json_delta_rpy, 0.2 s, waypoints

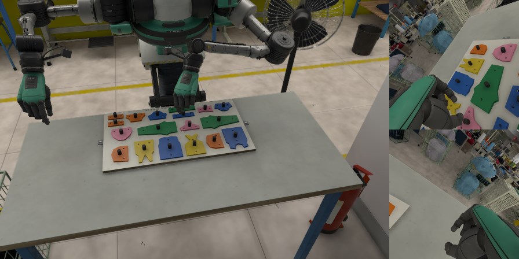R 466 -450 174, 0 0 -100, 100 -8 0, 12, tips 15 27 124, 15 66 126, 6 43 74, -10 40 66, -21 39 59. L 402 -18 97, 0 0 -100, -86 50 0, 13, tips 15 -27 124, 15 -66 125, 6 -43 74, -10 -40 66, -22 -39 59. Base. Camera 1261 -135 783, -72 14 -68, 19 98 0

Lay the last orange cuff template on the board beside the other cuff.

{"right": {"position": {"x": 0.4, "y": 0.0, "z": 0.0}, "thumb": {"thumb_x": 0.1, "thumb_y": 0.6, "thumb_z": 0.0}, "index": {"index_x": -0.7, "index_y": 0.5, "index_z": -0.1}, "middle": {"middle_x": -0.1, "middle_y": 0.1, "middle_z": 0.2}, "little": {"little_x": -0.2, "little_y": 0.0, "little_z": -0.2}}, "left": {"position": {"x": 32.3, "y": 116.0, "z": 20.0}, "rotation": {"roll": 0.4, "pitch": -0.1, "yaw": 8.5}, "grip": 0.14, "thumb": {"thumb_x": 0.1, "thumb_y": -0.1, "thumb_z": 0.0}, "index": {"index_x": -0.1, "index_y": 0.3, "index_z": -0.1}, "middle": {"middle_x": -0.1, "middle_y": -0.2, "middle_z": -0.4}, "ring": {"ring_x": -0.1, "ring_y": 0.3, "ring_z": 0.2}, "little": {"little_x": 0.7, "little_y": -0.3, "little_z": -0.8}}, "base": {"forward": 0.7, "left": -0.5, "turn_left": 0.0}}
